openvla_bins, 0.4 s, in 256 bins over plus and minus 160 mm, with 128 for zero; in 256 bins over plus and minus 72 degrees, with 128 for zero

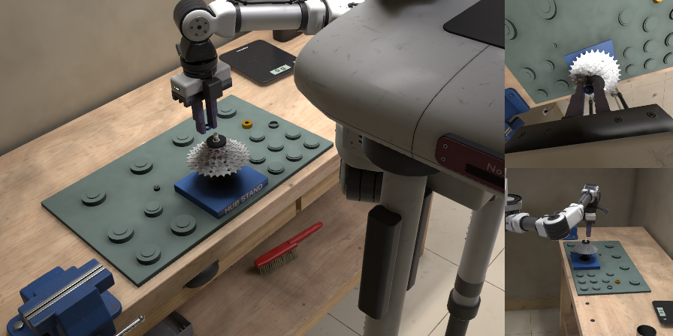R -92 -88 1190, 5 79 61, 75 -43 50, 18. Base. Camera 840, -6 -79 -62

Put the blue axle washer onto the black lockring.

138 133 131 128 128 128 0 128 128 128
